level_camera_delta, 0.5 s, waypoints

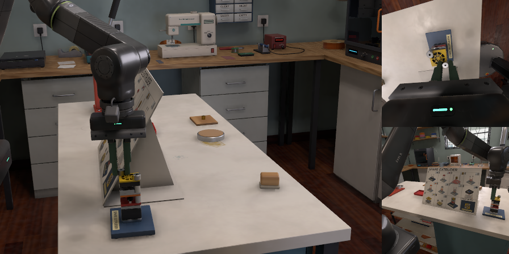R -155 395 996, 0 100 0, -99 0 -12, 15. Base. Camera 519, 0 29 96, 100 2 0

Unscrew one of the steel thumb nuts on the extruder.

R499500500500416500515 B500500500
